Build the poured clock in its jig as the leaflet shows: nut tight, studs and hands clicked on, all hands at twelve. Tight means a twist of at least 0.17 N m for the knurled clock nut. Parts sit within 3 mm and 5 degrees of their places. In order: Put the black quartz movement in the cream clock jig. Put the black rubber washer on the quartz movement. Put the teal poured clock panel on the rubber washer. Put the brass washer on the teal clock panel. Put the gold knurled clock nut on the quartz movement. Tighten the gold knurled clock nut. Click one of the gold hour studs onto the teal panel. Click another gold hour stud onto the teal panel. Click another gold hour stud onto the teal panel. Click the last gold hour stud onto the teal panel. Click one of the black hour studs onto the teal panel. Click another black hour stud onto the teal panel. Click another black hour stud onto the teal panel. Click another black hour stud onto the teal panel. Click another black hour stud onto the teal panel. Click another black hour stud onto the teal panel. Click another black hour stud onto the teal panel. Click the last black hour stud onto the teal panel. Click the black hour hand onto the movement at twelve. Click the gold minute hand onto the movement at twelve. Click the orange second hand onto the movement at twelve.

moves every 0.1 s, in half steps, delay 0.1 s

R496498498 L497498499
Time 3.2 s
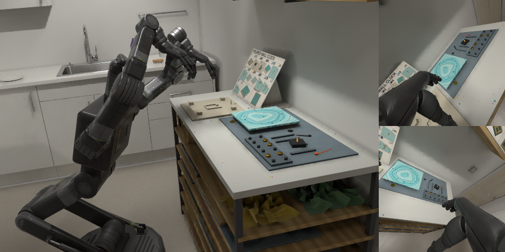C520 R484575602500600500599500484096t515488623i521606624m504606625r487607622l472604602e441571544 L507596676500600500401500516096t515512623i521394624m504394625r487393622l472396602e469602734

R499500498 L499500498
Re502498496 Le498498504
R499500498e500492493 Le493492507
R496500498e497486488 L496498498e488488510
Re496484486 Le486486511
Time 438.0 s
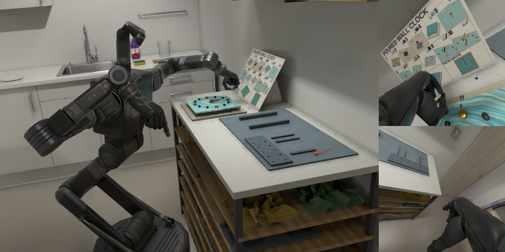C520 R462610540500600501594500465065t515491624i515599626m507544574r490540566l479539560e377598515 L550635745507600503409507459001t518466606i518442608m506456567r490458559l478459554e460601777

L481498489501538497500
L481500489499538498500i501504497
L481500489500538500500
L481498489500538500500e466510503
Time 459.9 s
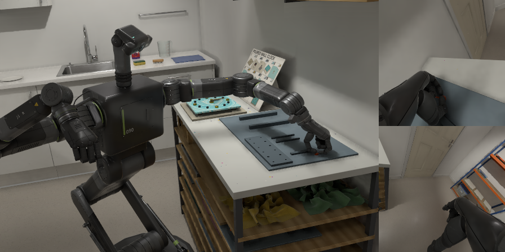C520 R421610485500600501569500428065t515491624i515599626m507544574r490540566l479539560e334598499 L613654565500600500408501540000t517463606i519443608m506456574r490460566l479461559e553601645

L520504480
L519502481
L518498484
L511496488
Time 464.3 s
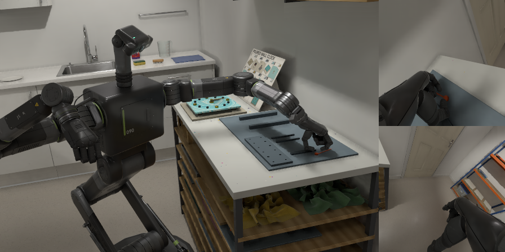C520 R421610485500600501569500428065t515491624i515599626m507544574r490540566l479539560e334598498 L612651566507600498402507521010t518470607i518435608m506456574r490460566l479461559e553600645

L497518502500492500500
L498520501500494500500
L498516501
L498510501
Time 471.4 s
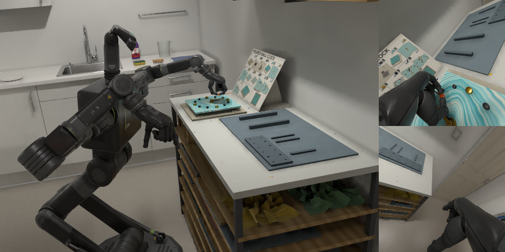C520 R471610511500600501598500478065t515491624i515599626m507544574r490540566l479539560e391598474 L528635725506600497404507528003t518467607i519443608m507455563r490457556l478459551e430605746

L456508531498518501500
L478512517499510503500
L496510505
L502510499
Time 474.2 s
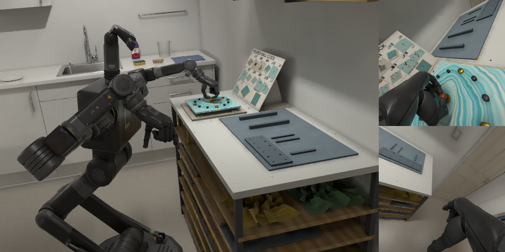C520 R470610511500600501598500478065t515491624i515599626m507544574r490540566l479539560e391598474 L520642731507600496406508534002t517467607i519443608m507455563r490457556l478458551e419607745

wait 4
L502500499
L502502499
hold
L501502497
L502504499
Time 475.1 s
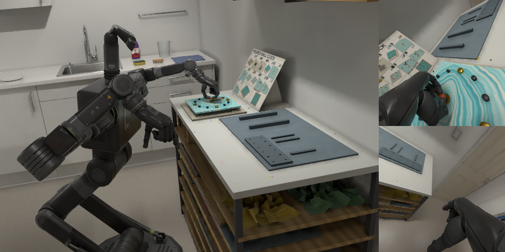C520 R470610511500600501598500478065t515491624i515599626m507544574r490540566l479539560e391598474 L520642731507600496406508534002t517466606i519443608m507455563r490457556l478458551e419607745

hold
L502504499
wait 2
L502500499
L502498499
L502496499
hold
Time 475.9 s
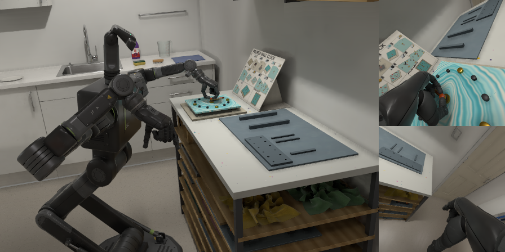C520 R470610511500600501598500478065t515491624i515599626m507544574r490540566l479539560e391598474 L520642731506600496406507534002t517466606i519442608m507455563r490457556l478458551e419607745

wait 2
Lt501496498i501505498
L501498497t500499499i500502499
L501500497t500501500i500499500
L502496499t500502500i500498500
L502482499t500503501i500498500
L498464501t500503500i500497500
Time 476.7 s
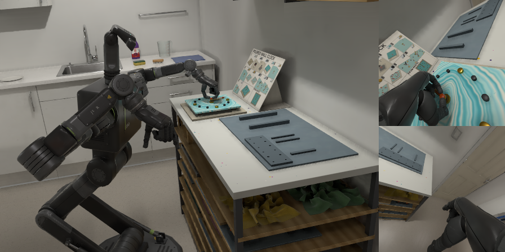C520 R470610511500600501598500478065t515491624i515599626m507544574r490540566l479539560e391598474 L520641731507600496406508534005t517468606i518441609m507455563r490457556l478458551e419607745

L488446515501496502500t500506500i499492500m500501504r500502503l501502502e497504499
L477434531502490503500t500504500i499493499m500501506r500501503l500501503e494504499
L465432549502486503500t500502500r500502507l501502505e492502498
L457436562502484506500m500500506r500500504l500501503
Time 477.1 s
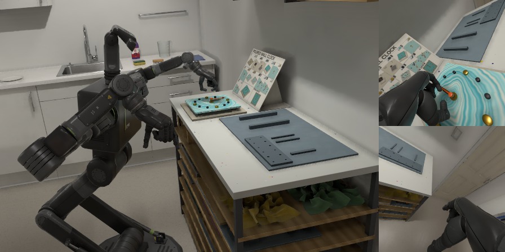C520 R471610511500600501598500478065t515491624i515599626m507544574r490540566l479539560e391598474 L517630736506600497405506529013t517473607i518434608m507456567r490458559l478459553e419607745

L451442568502482506500m500500506r500501502l501502504
L451446568503482505500r500500502
L453450564503482505500l501501503
L457454559502484506500r500500502
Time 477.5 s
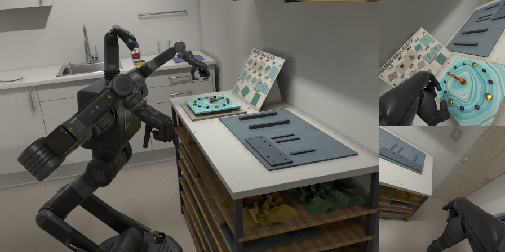C520 R470610511500600501598500478065t515491624i515599626m507544574r490540566l479539560e391598474 L506618751503600499401503517013t517473607i517433608m507456573r490459563l479461558e416607744

L468464547502488506500r500500502
L480476532502492503500
L492488513501496502500
Lr500501501
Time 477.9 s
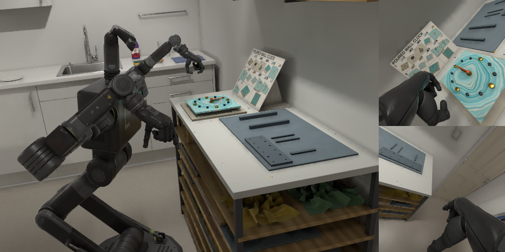C520 R470610511500600501598500478065t515491624i515599626m507544574r490540566l479539560e391598474 L500611760500600500400501509013t517473607i517433608m507456574r490459565l479462559e415605744

L502498499
hold
hold
hold
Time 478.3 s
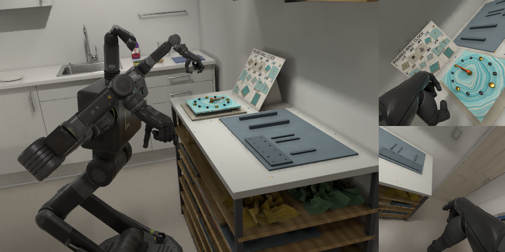C520 R470610511500600501598500478065t515491624i515599626m507544574r490540566l479539560e391598474 L499611760500600500400500508013t517473607i517433608m507456574r490460566l479462559e415605744

hold
hold
hold
hold
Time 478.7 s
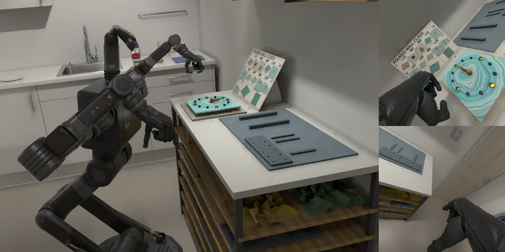C520 R470610511500600501598500478065t515491624i515599626m507544574r490540566l479539560e391598474 L499611760500600500400500508013t517473607i517433608m507456574r490460566l479462559e415605744

done
